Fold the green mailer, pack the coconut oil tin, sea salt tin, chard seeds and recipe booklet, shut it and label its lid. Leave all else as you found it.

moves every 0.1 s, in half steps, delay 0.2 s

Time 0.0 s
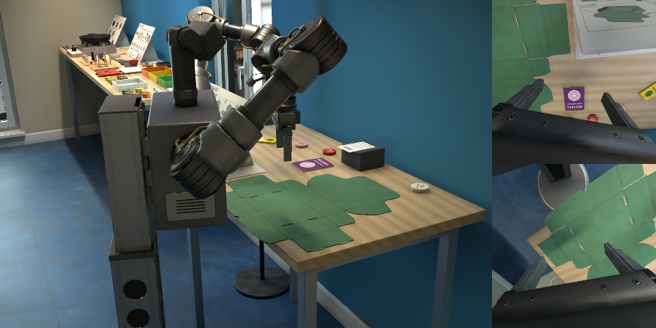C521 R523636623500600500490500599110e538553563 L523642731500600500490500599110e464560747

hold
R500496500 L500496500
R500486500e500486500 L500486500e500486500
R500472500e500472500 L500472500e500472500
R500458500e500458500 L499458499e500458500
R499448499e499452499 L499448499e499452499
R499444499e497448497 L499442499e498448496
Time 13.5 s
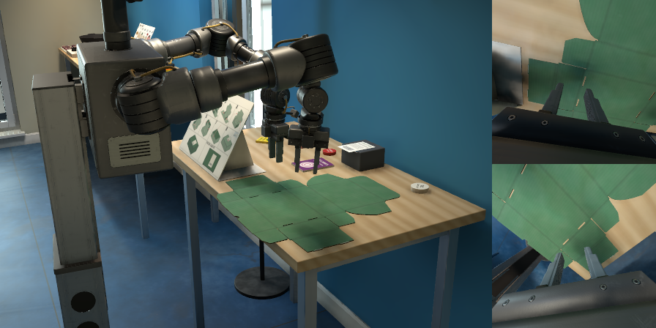C521 R544655624493600505594508467040e536565564 L524667694500600500540500408040e479569724

R589568493498588501500 L525532541
R581574493500582500500 L521526536
R570570494500568500500 L518520529
R554558496500552500500 L514516522
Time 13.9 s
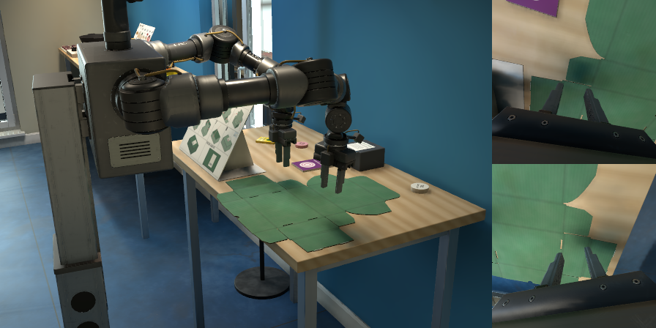C521 R561668622495600507560509421040e536578567 L529674703500600500540500408040e480574723

R532532499502528499500 L509508513
hold
hold
hold
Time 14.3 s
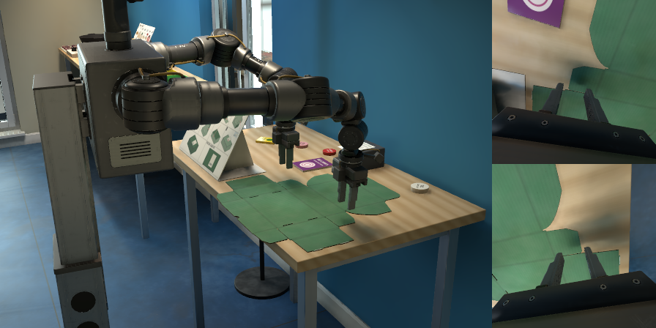C521 R568676621496600508540509409040e534585570 L532676706500600500540500408040e481576722

hold
hold
hold
R500500503
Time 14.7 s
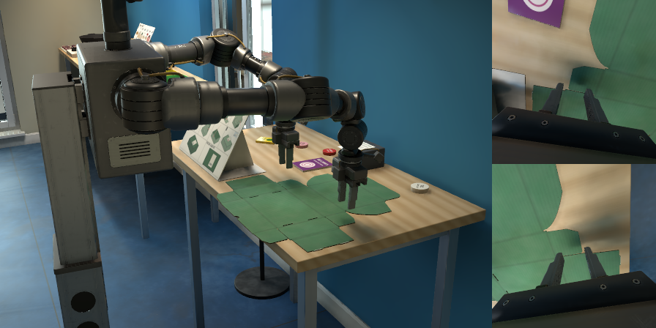C521 R568676621497600508540509409040e534585570 L531676706500600500540500408040e481576722

hold
hold
hold
R502524499 L500524500493500497500
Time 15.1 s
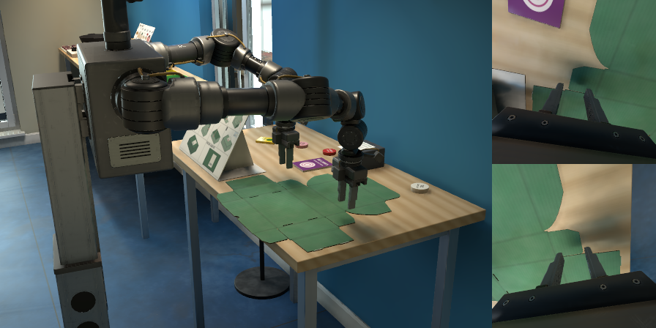C521 R568676621497600508540509409040e534585571 L531676706500600500540500408040e480576722

R502548496498500501500 L502548499487502495500e492532513
R500566497 L500566500487500495500e493546510
R500562503 L503562498489500495500e497542502
R498552504 L503552493
R496536508 L503536488
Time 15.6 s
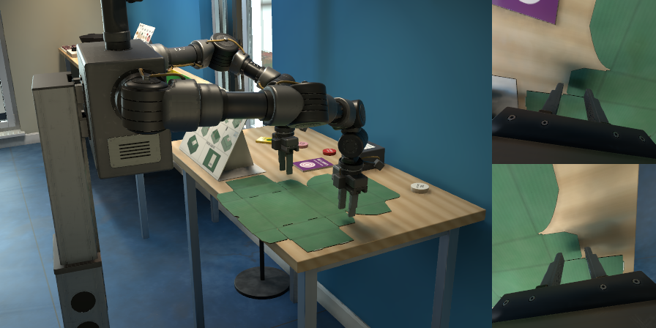C521 R568685621496600507540509409040e532593575 L532685705502600494540493408040e479583723

R493518515 L506518481
R491508519 L508508480
R491508519 L508508480
R495508513501500502500
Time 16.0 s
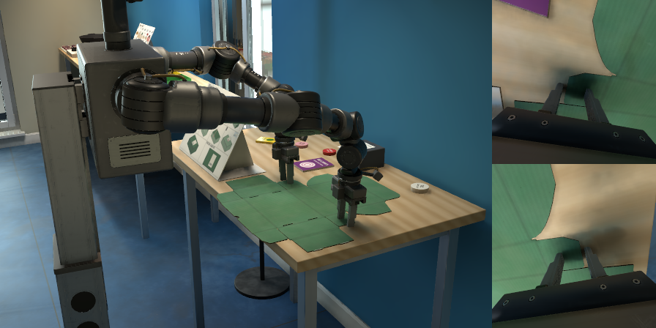C521 R568690622497600507540508409041e529596579 L532690704503600493540492409042e481586721

hold
hold
hold
R503502493 L511502477
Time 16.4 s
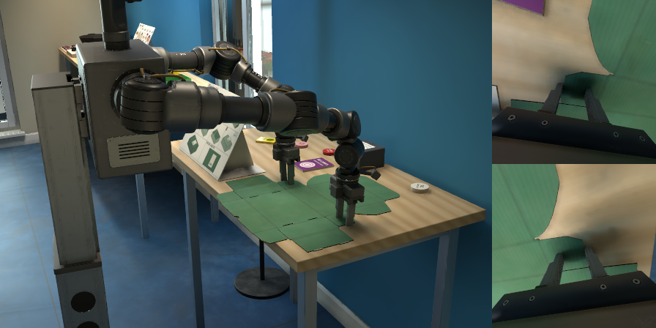C521 R567690623497600506539507408042e529596580 L533690703503600494540493409042e481586720

R510498476 L518498460
R519498454 L527498439
R525498443 L532498425
R528498436 L533498420
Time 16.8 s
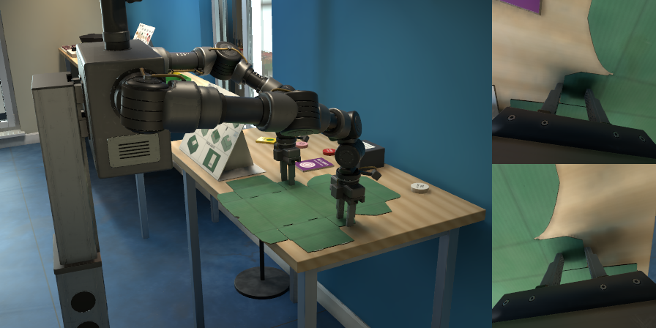C521 R568690621497600506540507408041e531595575 L534690700503600493540493409042e483586717

R526498437 L532498421
R524498441 L530498425
R525498443 L531498426
R525498443 L532498425
